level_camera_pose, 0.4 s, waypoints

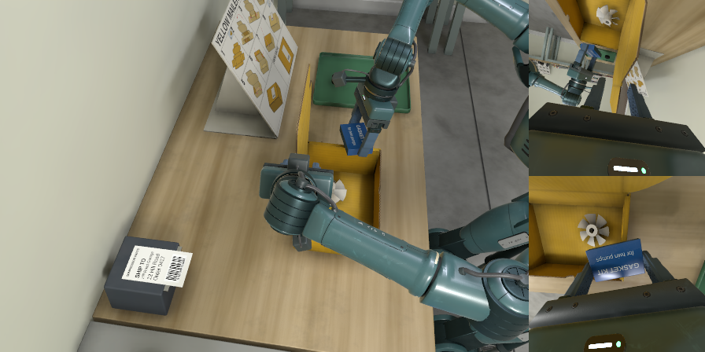R 206 787 883, -20 98 -1, -11 -1 99, 82. L 62 663 662, 13 49 86, -99 -1 15, 40. Base. Camera 909, 0 72 70, 100 0 0
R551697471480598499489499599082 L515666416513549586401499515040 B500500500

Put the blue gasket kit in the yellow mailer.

R548698435479598504516500599066 L516666415513549586401499515040
